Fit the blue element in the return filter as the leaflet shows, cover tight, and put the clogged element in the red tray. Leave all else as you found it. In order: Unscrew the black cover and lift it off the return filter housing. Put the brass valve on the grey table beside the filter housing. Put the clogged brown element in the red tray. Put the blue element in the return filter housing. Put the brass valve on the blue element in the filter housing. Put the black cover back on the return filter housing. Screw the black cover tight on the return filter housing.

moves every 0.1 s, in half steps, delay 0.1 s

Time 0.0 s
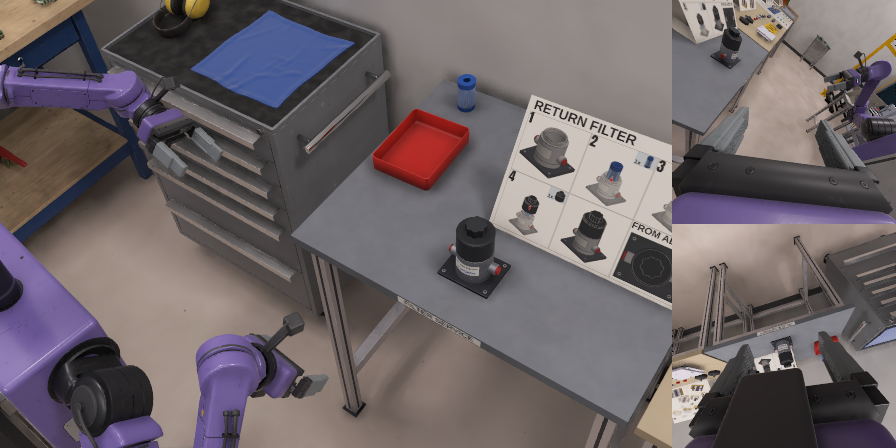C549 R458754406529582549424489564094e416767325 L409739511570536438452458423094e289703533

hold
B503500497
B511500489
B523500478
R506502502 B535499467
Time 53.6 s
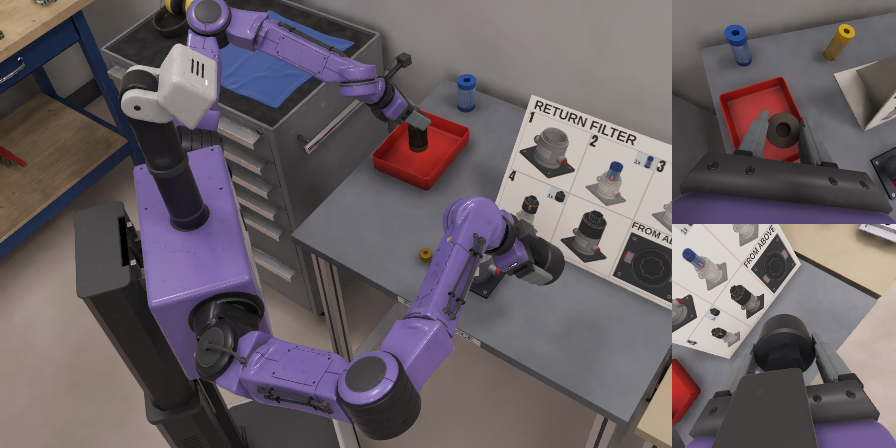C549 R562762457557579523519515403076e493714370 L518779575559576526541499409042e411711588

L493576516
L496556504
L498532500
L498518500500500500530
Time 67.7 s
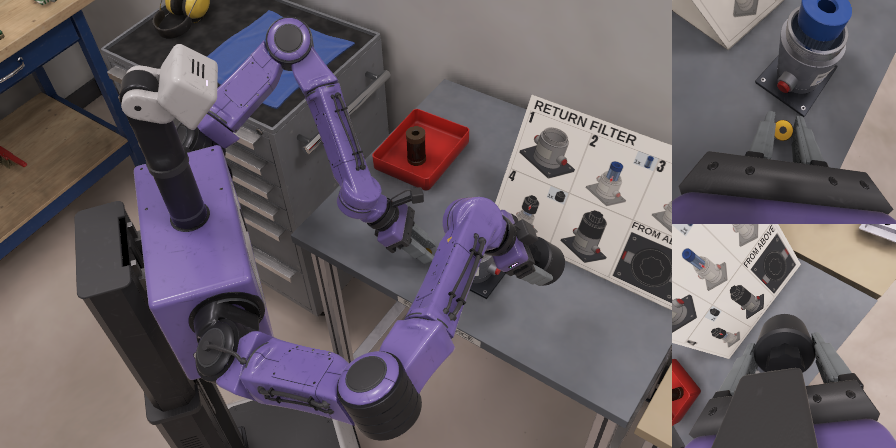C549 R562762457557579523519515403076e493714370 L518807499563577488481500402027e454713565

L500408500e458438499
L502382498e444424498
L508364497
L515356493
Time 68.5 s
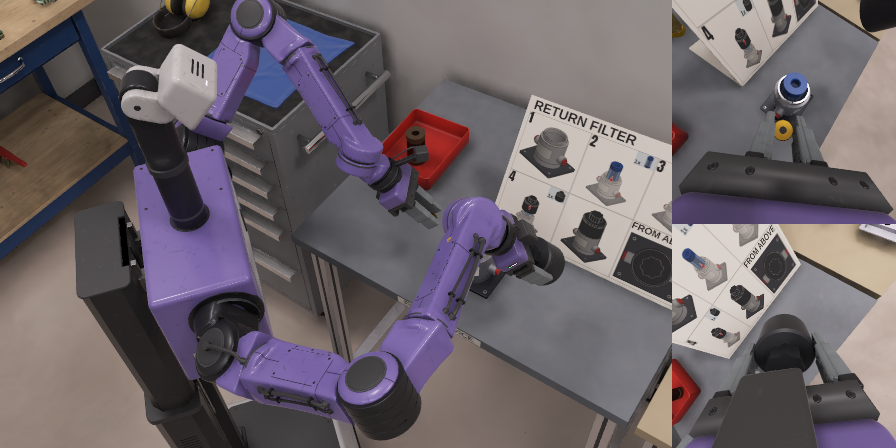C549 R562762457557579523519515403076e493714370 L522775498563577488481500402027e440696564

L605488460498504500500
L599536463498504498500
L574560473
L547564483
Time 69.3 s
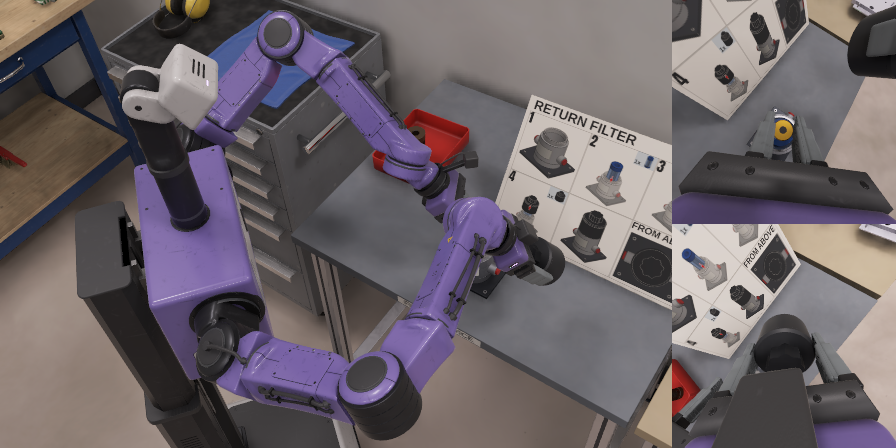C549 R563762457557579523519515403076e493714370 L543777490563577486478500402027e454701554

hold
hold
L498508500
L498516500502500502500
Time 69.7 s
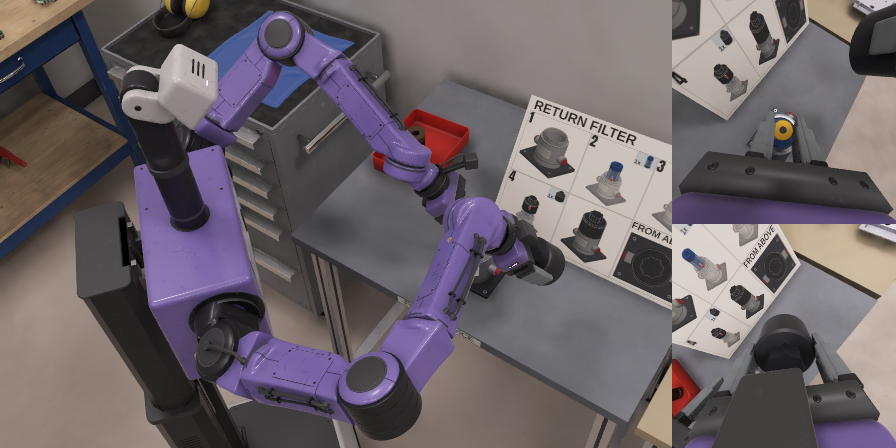C549 R563762457557579523519515403076e493714370 L543777490563577486478500402027e454702554

L498522500
L500524500
L500524500500500500500
L500522500
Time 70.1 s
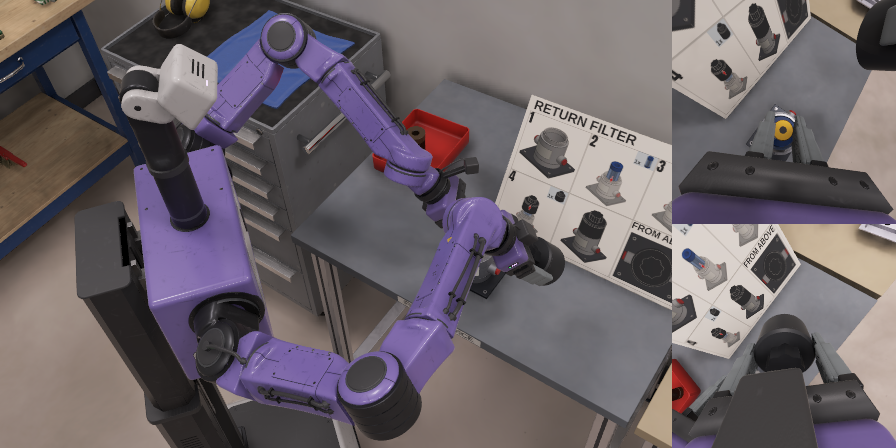C549 R562762457557579523519515403076e493714370 L543780490562577487478500402027e455703553

L498516500
L498508500500500500529
hold
hold
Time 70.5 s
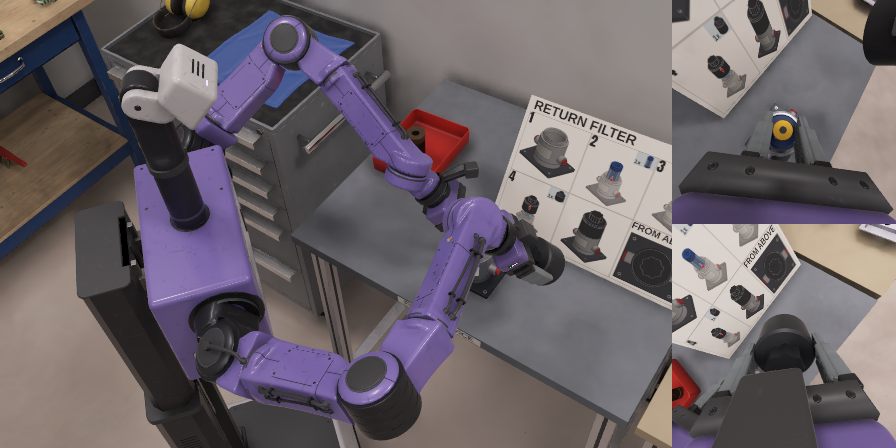C549 R562762457557579523519515403076e493714370 L543783490562577486478500402056e456704553

hold
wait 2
L498478500
R496498502 L494456506500500500538
R489498515497500508500 L478440528500494500500e460464521
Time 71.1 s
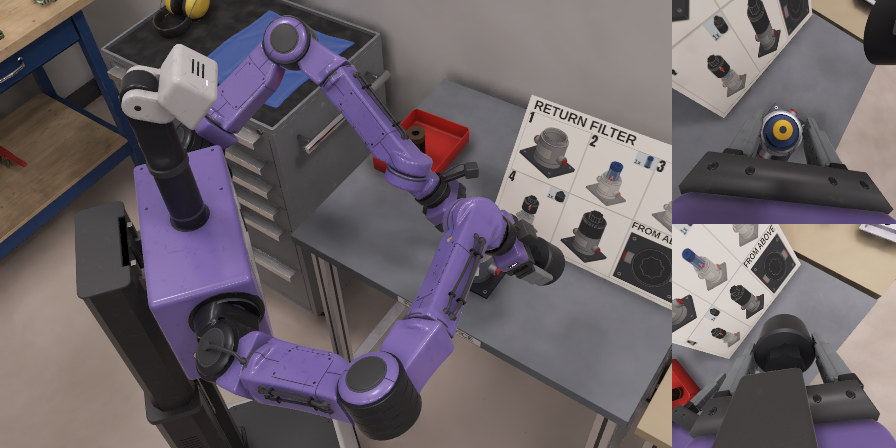C549 R562762457557579523519515403076e493714370 L543783490562577486478500402056e456704553

R478498532495500516500 L458438557500488500500
R464498555490500527500 L440444584500482500500
R452500573485500535500 L426456601500478502500
R445500586483500543500 L420464610500476502500
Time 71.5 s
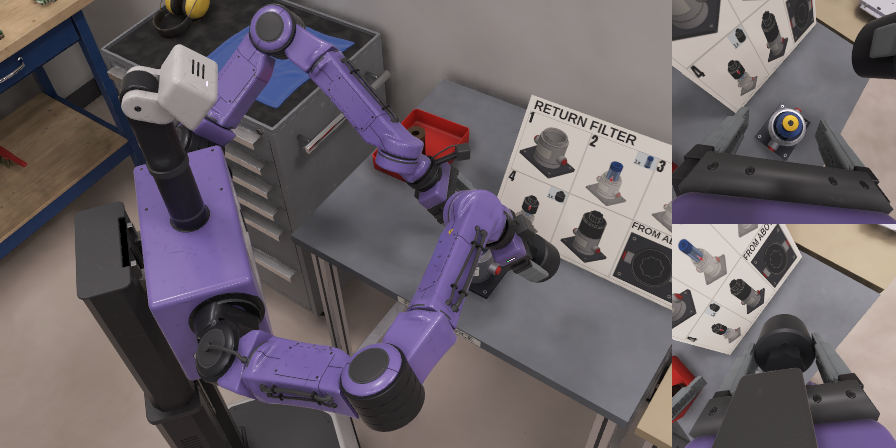C549 R559762461549585520517513402076e495711377 L537773498563577490484500401094e446697560

R441500592481498545500 L415470614500476504500
R439500592480498547500 L415472614500476504500
R437502592480498547500 L415472614500476504500
R437516594482498547500 L418472610500476504500
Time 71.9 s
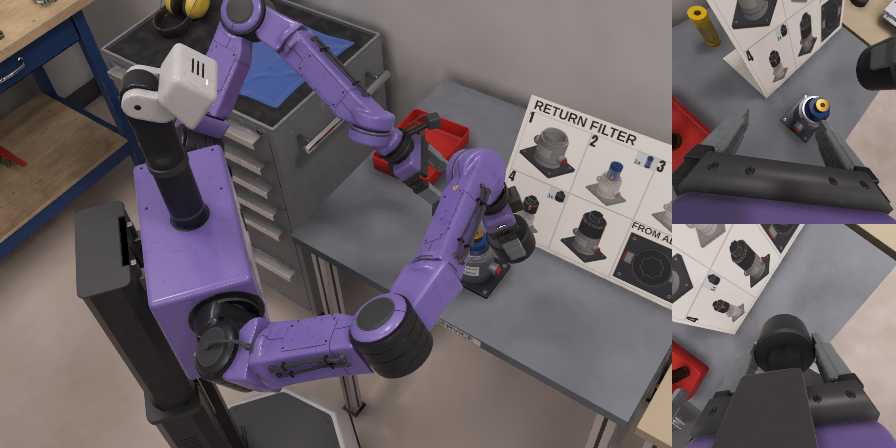C549 R552762473531594512515508401076e498708391 L526768513563578497495500400094e434695569

R437538592482500547500 L422474603500476502500
R448568576485500537500 L436480583500480502500
R462592555490500527500 L451486563502486502500e435530539
R478592530495500516500 L471492538e462526527
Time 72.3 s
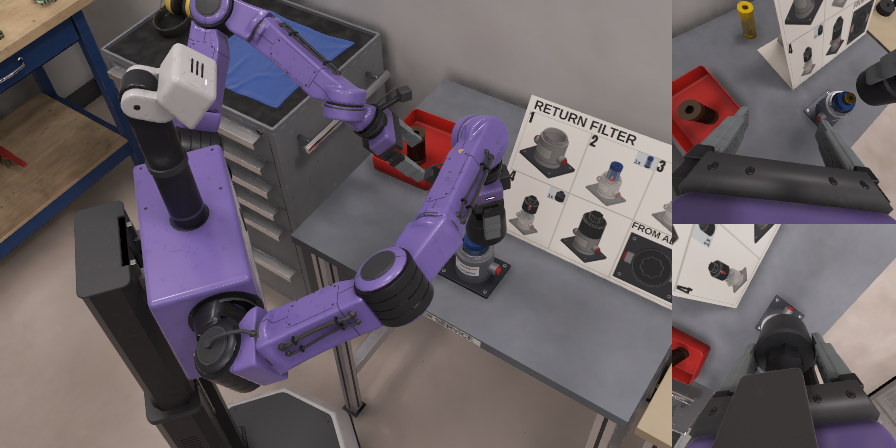C549 R543767487507600503515502401076e500710411 L514764529562578504507499400094e417697578

R489578511 L485496519502494502500
R496550504
R498526500
hold
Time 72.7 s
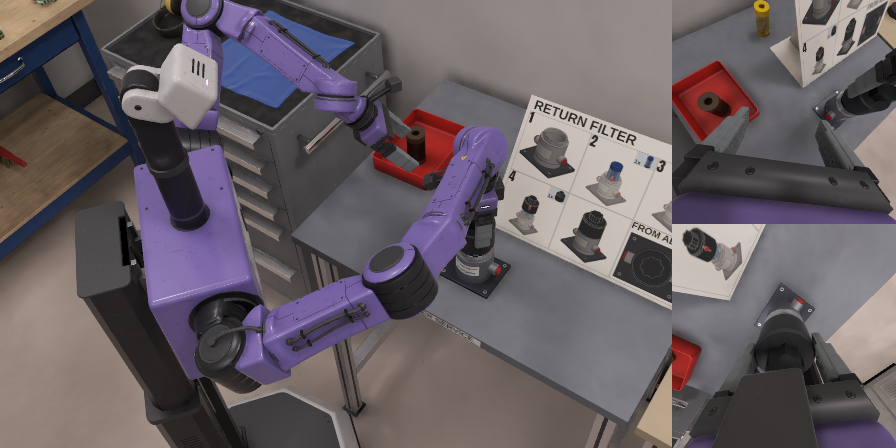C549 R540780491500600500514500401076e502716416 L510763534562579506510500401094e413700581

hold
hold
hold
R500504498
R500510498
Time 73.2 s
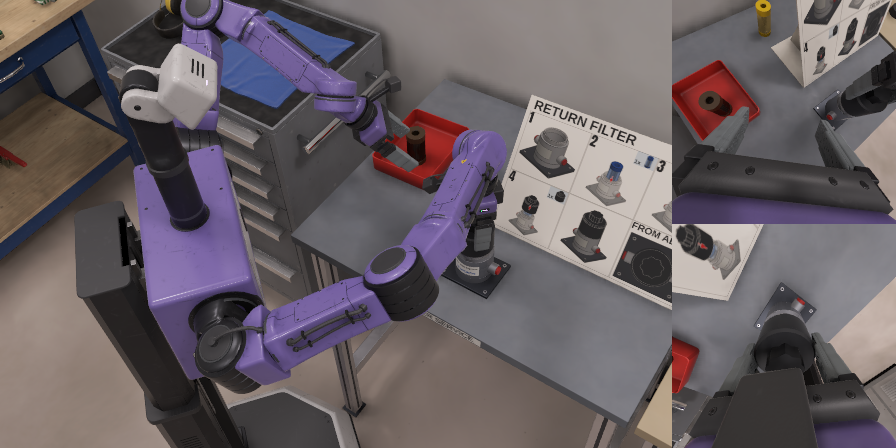C549 R540781491500600500514500401076e502717416 L510763534561579507511500401094e413700581

R500516498
R500516500498506500500
R500512500500544500500
R500508500500588500500
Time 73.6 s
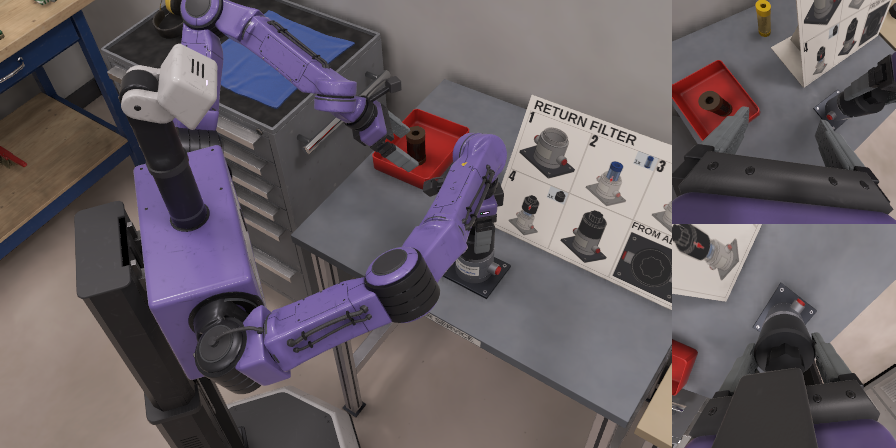C549 R540783491500600500514500401076e502718416 L510763534561579507511500401094e413700581

R500502498500626500500
R498502500500644500500
R498502500500650500500
R498502500500652500500
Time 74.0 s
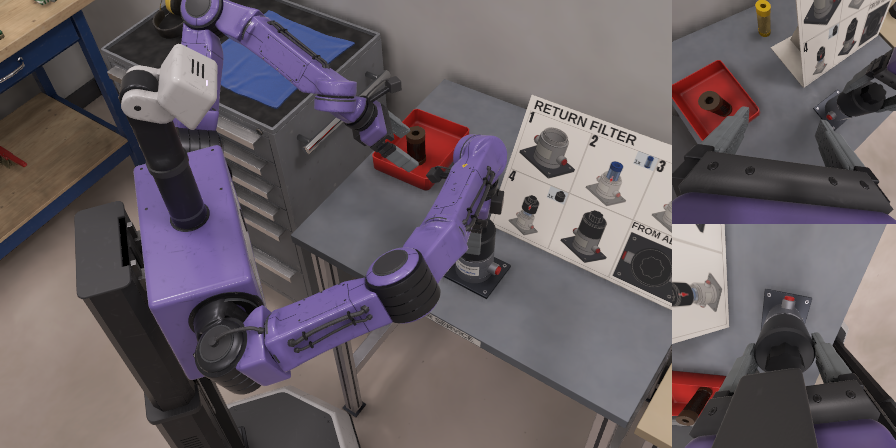C549 R540784490500600500453500412076e503719416 L510763534561579507511500401094e413700581

R498502500500652500500
R498502502500654500500
R500502502500654500500
R500502502500654500500
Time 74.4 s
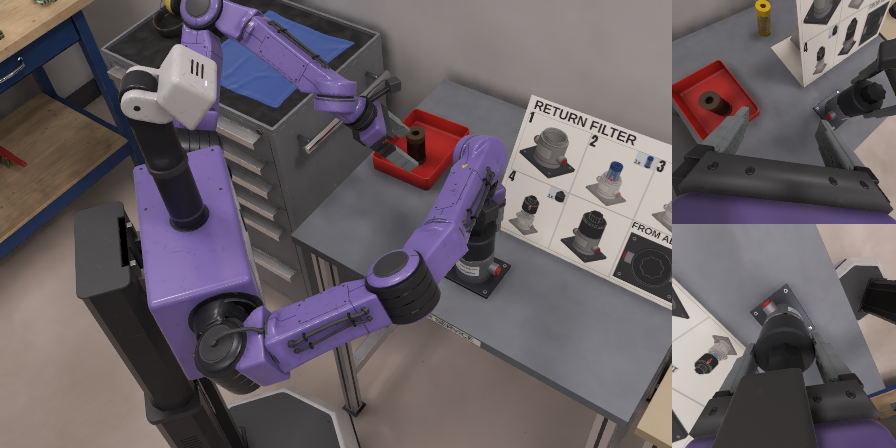C549 R540784490500600500407500463076e503719416 L510763534561579507511500401094e413700581

R500502502500654500500
R502502502500654500500
R502502502500654500500
R504502502500654500500
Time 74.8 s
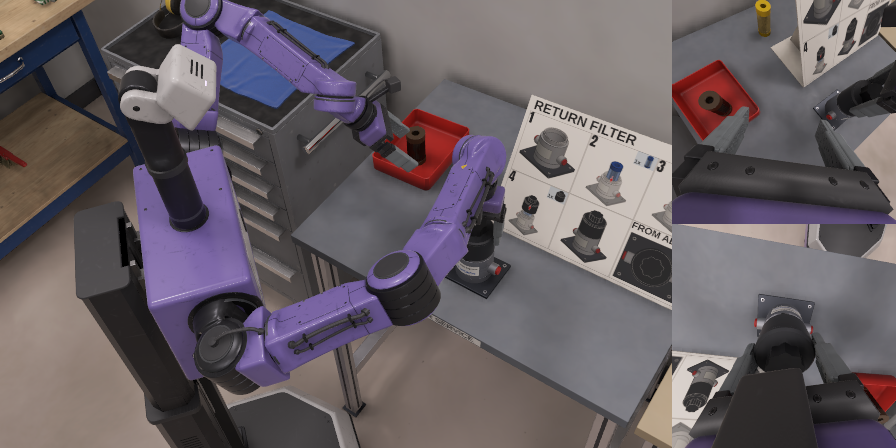C549 R540784490500600500409500542076e503719416 L510763534561579507511500401094e413700581

R504502502500654500500
R504502500500654500500
R504502500500654500500
R504502500500654500500
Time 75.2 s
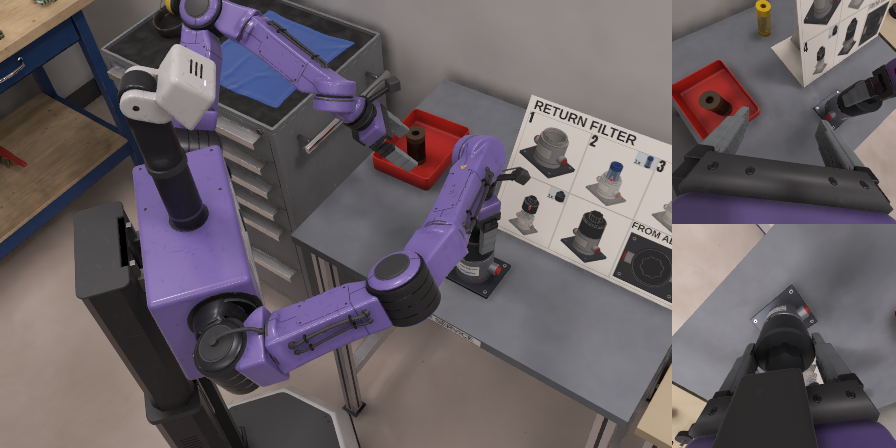C549 R539784491500600500468500595076e503720416 L510763534561579507511500401094e412700581

R504502500500654500500
R504502498500654500500
R504502498500654500500
R504502496500654500500
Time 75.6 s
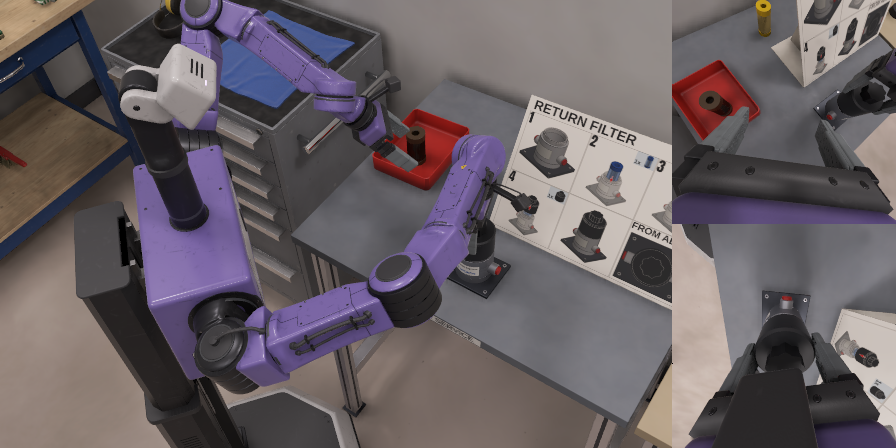C549 R540784491500600500546500589076e503721416 L510763534561579507511500401094e412700581

R504502496500654500500
R504502496500654500500
R502502496500654500500
R502502496500646500500
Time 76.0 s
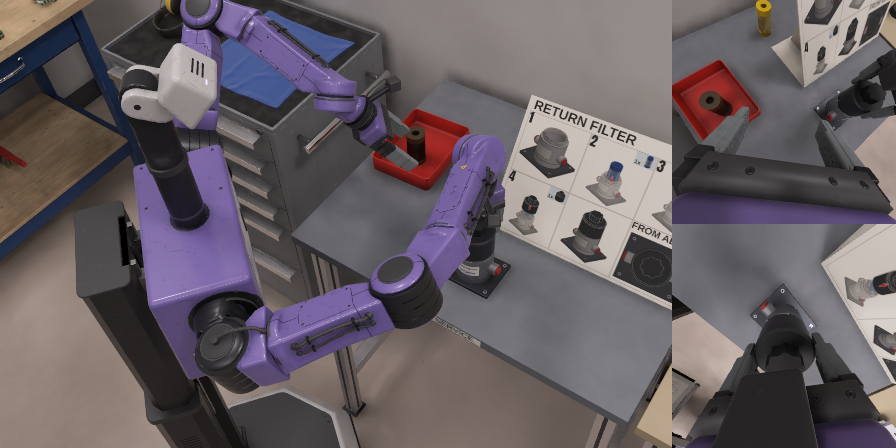C549 R540784491500600500596500528076e504722415 L510763534561579507511500401094e412700581

R502500496500608500500
R500500496500566500500
hold
hold
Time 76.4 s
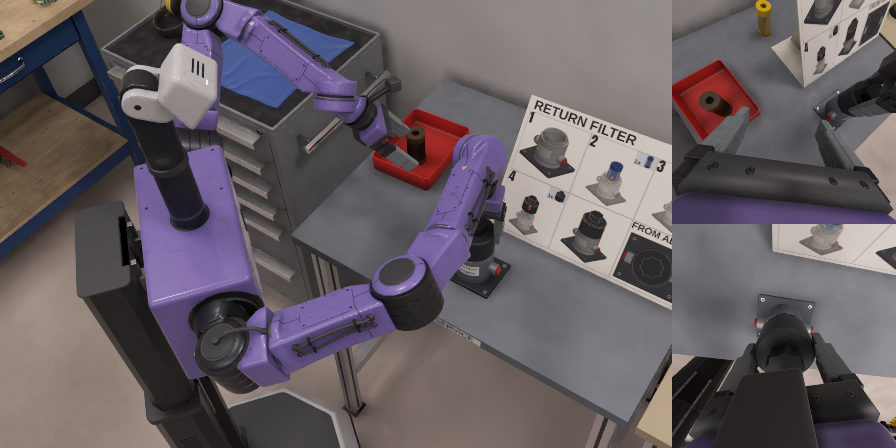C549 R540784491500600500594500466076e504723415 L510763534561579507511500401094e413700581

hold
hold
R500502494500500500514
R500502494500498500513
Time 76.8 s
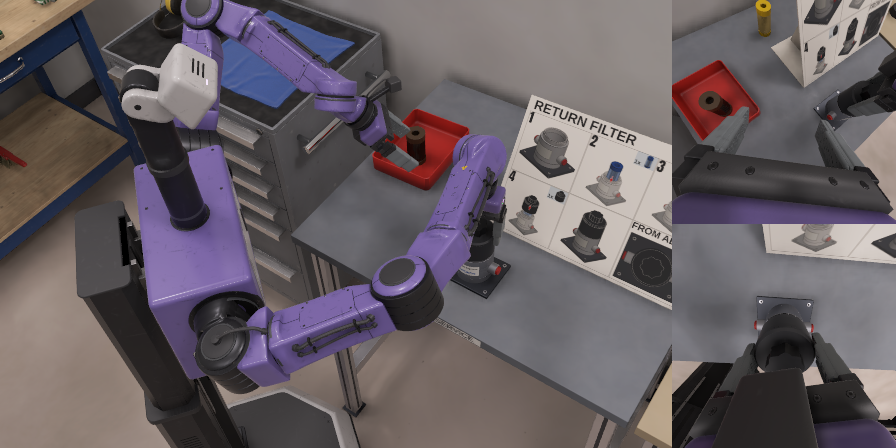C549 R540784491500600500592500461076e504723415 L510763534561579507511500401094e413700581

R500502496
hold
R500500502500492500500
R500500502500456500500
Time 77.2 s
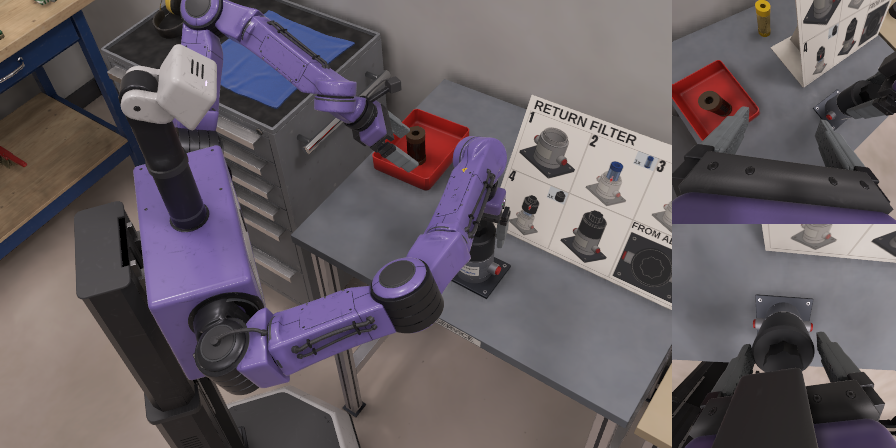C549 R540785490500600500592500461089e504723415 L510763534561579507511500401094e413700581

R500500500500412500500
R500500498500374500500
R500500498500356500500
R500500500500350500500
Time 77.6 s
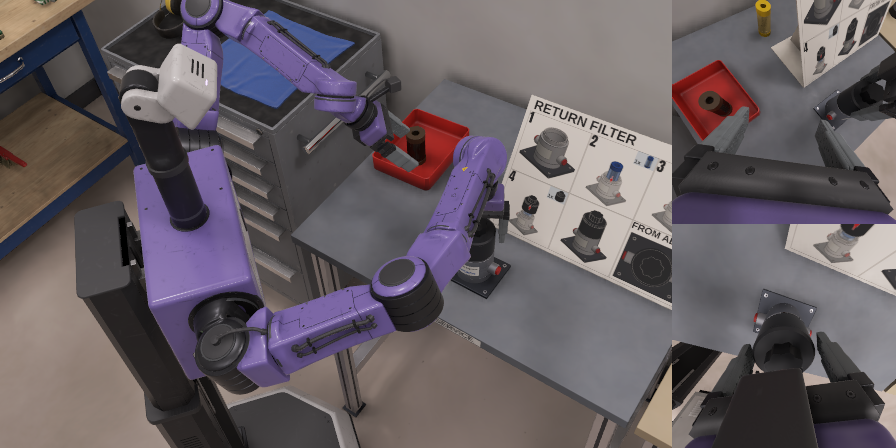C549 R540785491500600500600500504089e504722415 L510763534561579507511500401094e413700581

R500502500500348500500
R498502500500346500500
R498502500500346500500
R498500500500346500500
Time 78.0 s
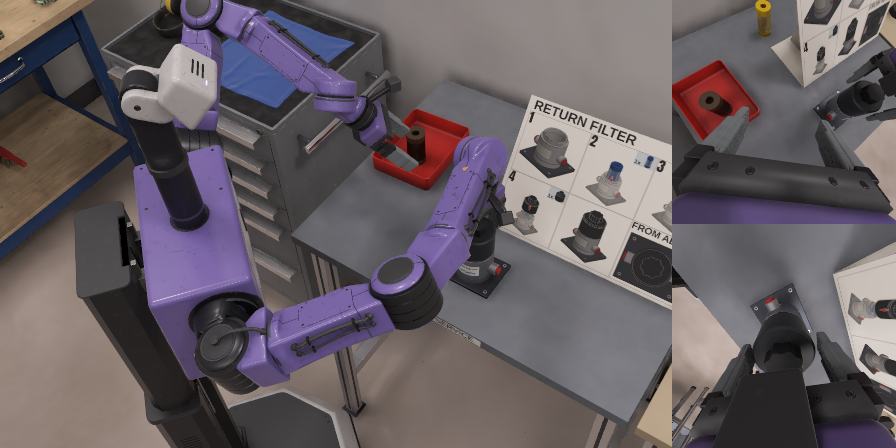C549 R540785491500600500567500575089e504722415 L510763534561579507511500401094e413700581

R500500500500346500500
R500500500500346500500
R500502500500346500500
R500502500500346500500
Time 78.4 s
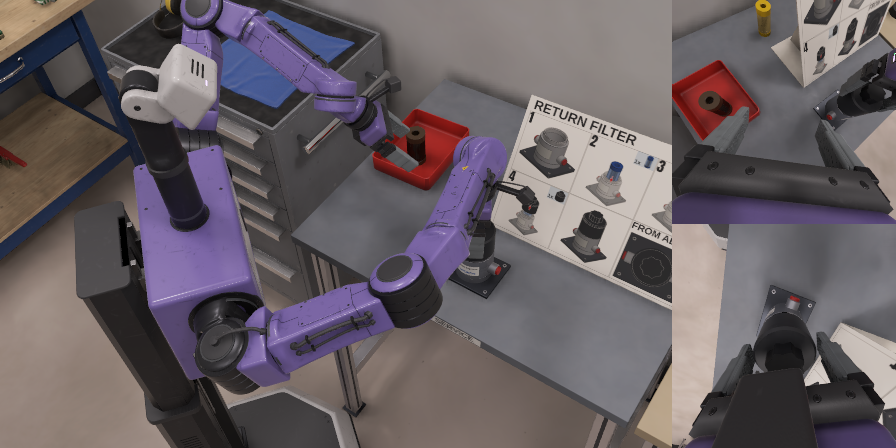C549 R540785491500600500492500600089e503721416 L510763534561579507511500401094e413700581

R500502500500346500500
R500500500502346500500
R500500500502346500500
R500500500502346500500
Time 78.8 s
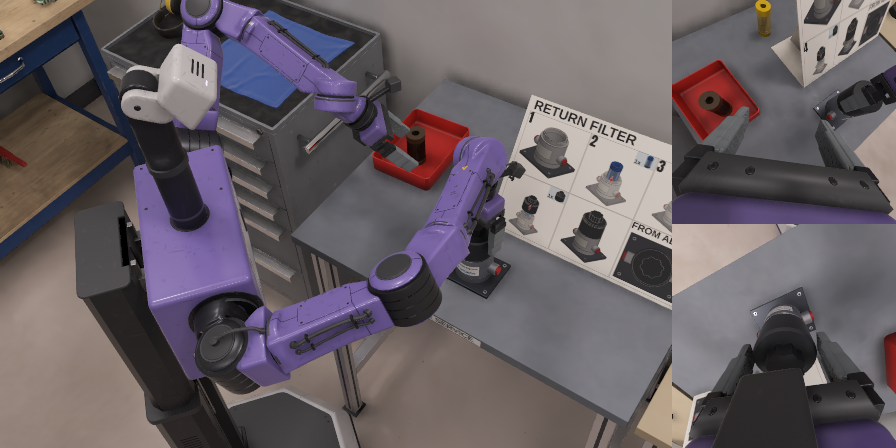C549 R540785491500600500429500570089e503721416 L510763534561579507511500401094e413700581

R500502500500346500500
R498502500500346500500
R498502500500344500500
R498500500500344500500
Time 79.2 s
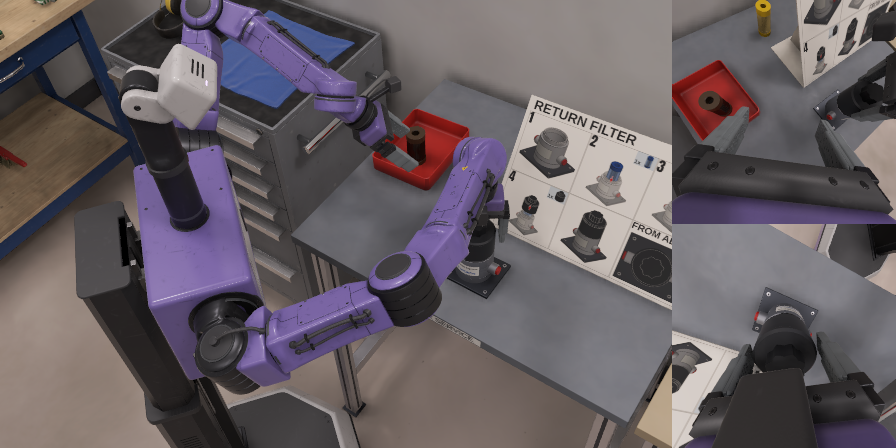C549 R540785491500600500400500497089e503720416 L510763534561579507511500401094e413700581

R500500500500346500500
R500500500500346500500
R500502500500346500500
R500502500500346500500
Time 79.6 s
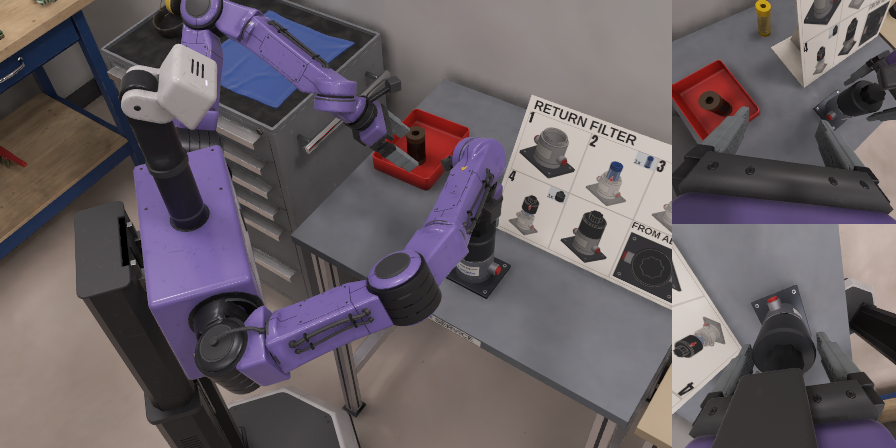C549 R540786491500600500434500425089e503720416 L510763534561579507511500401094e413700581

R500502500500354500500
R500500500500392500500
R500500500500434500500
hold
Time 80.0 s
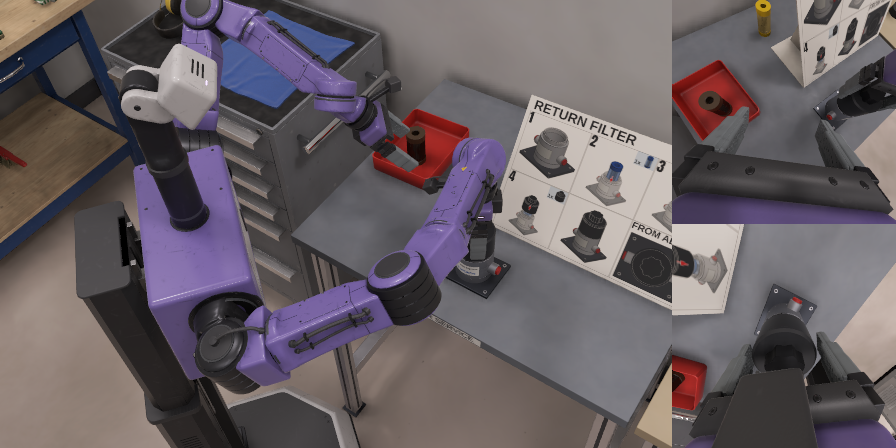C549 R540786491500600500504500400089e503720416 L510763534561579507511500401094e413700581

R500500500500490500460
R500500500500498500460
R500500500500500500460
R500500500500500500490
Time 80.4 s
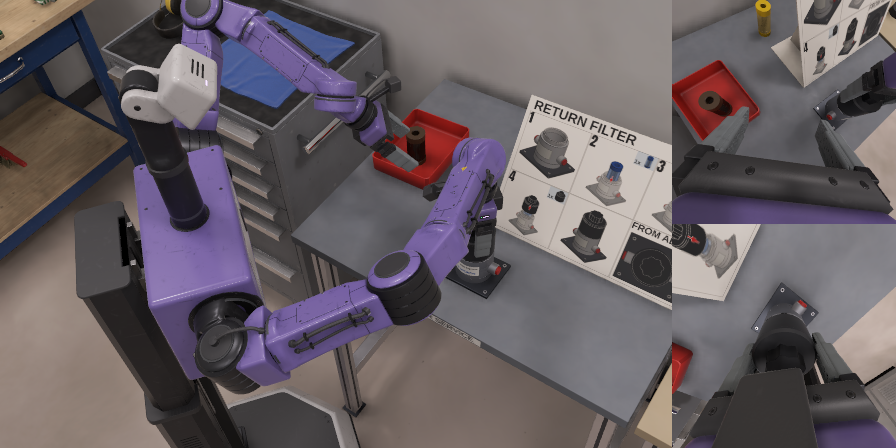C549 R540786491500600500517500401078e503720416 L510763534561579507511500401094e413700581

R500500500500508500490
R500500500500546500490
R500500500500590500500
R500500500500626500500
R500500500500642500500
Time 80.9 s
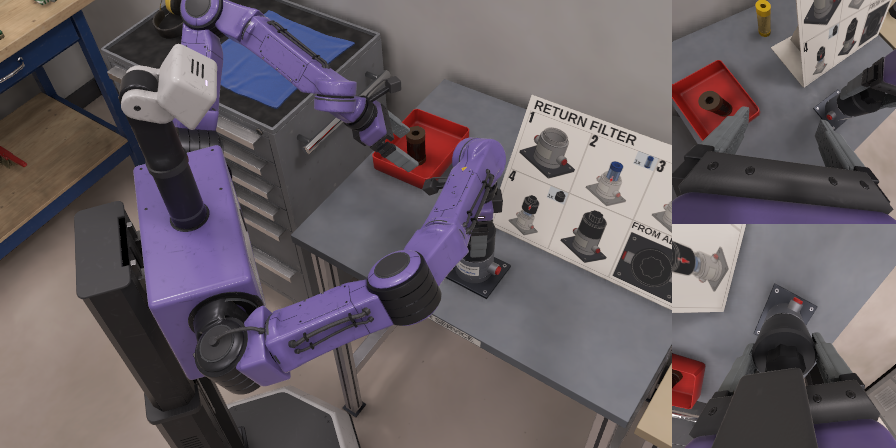C549 R540786491500600500491500400078e503720416 L510763534561579507511500401094e413700581

R500500500500650500500
R500500500500652500500
R500500500500654500500
R500500500500654500500
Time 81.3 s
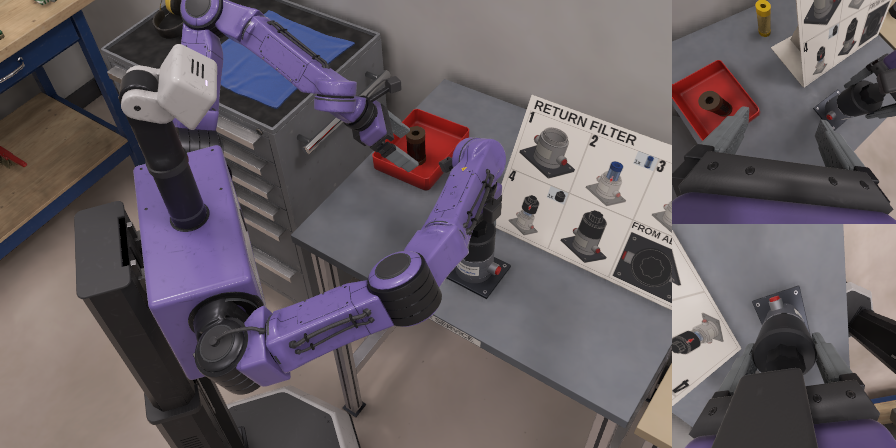C549 R540786491500600500423500436078e503720416 L510763534561579507511500401094e413700581

R500500500500654500500
R500500500500654500500
R500500500500654500500
R500500500500654500500
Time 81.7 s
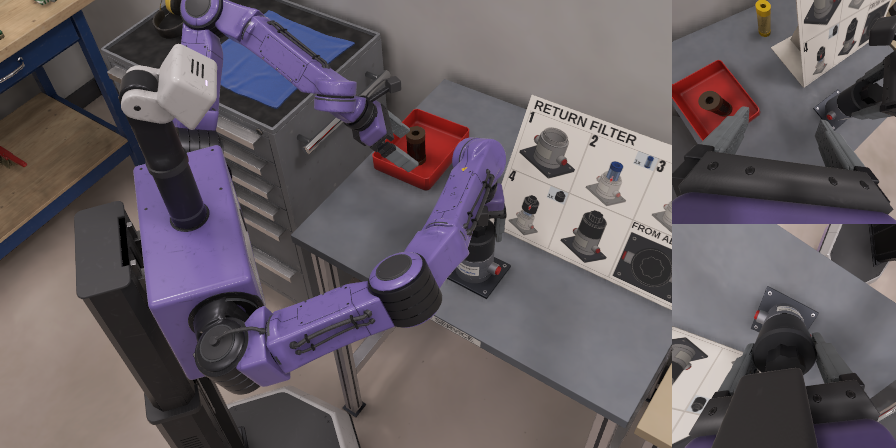C549 R540786491500600500401500511078e503721416 L510763534561579507511500401094e413700581

R500500500500654500500
R498500500500654500500
R498500500500654500500
R498500500500654500500e500498500
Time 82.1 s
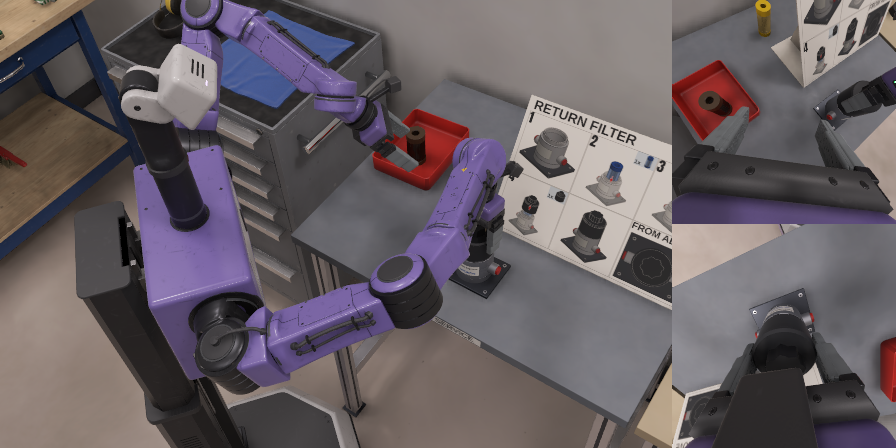C549 R540786491500600500440500580078e504722416 L510763534561579507511500401094e413700581

R498500500500654500500
R498500500500654500500
R498500500500654500500
R498500500500654500500
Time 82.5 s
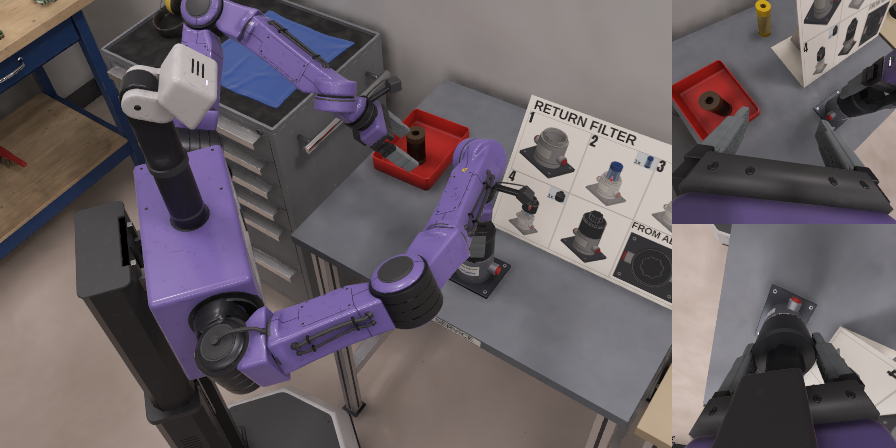C549 R540786491500600500516500599078e504722416 L510763534561579507511500401094e413700581

R498500500500654500500
R498500500500654500500
R500500500500654500500
R500500500500654500500
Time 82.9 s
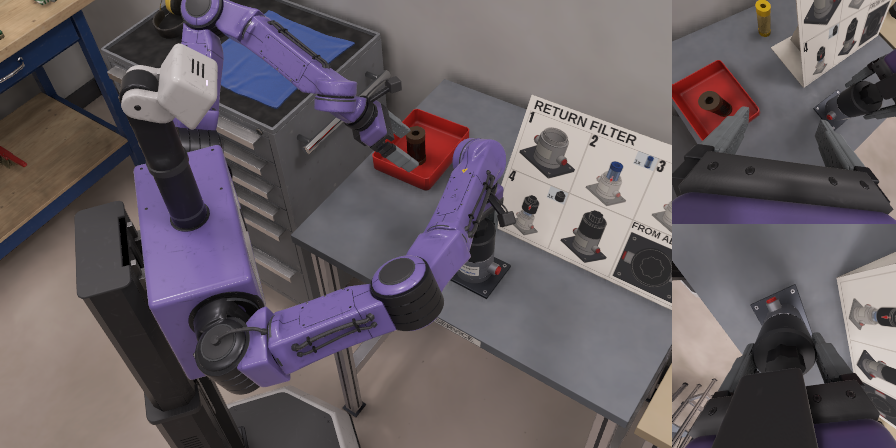C549 R540786491500600500583500556078e504722415 L510763534561579507511500401094e413700581

R500500500500654500500
R500500500500646500500
R500500500500608500500
R500500500500566500500
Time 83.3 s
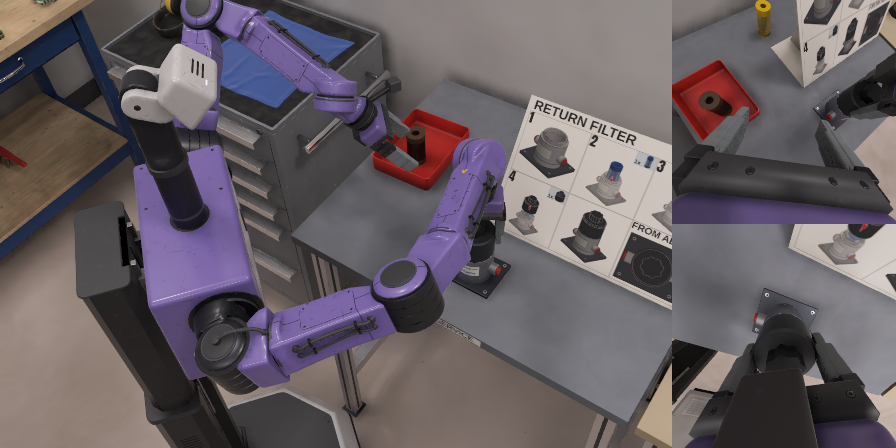C549 R540786491500600500598500481078e504723415 L510763534561579507511500401094e413700581

hold
hold
hold
hold
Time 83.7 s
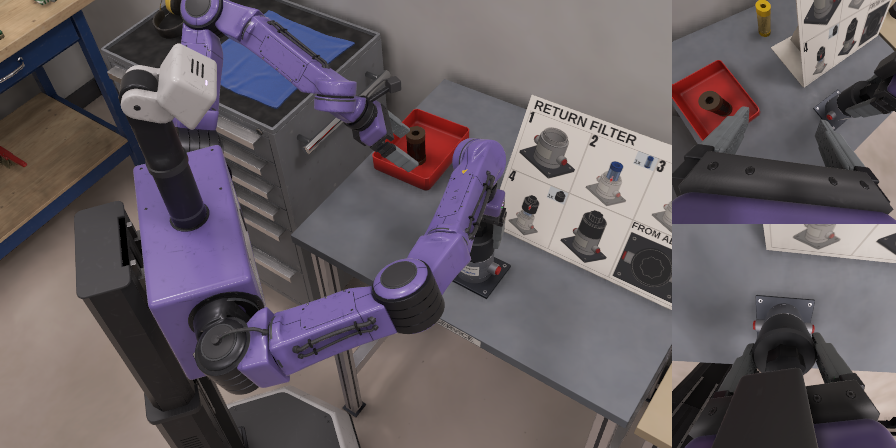C549 R540786491500600500592500462078e504724415 L510763534561579507511500401094e413700581

R500498500500500500514
R500498500500500500511
hold
hold
